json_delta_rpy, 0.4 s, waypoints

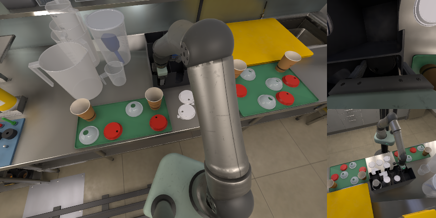R 520 387 68, 18 11 -98, -83 -52 -21, 87. Base. Head 20 60. Camera -5 173 672, 47 17 -87, 35 -94 0

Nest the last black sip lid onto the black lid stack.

{"arm": {"position": {"x": 0.1, "y": 0.1, "z": 0.4}, "grip": 0.93}, "base": {"forward": 0.1, "left": 0.0, "turn_left": 0.0}}
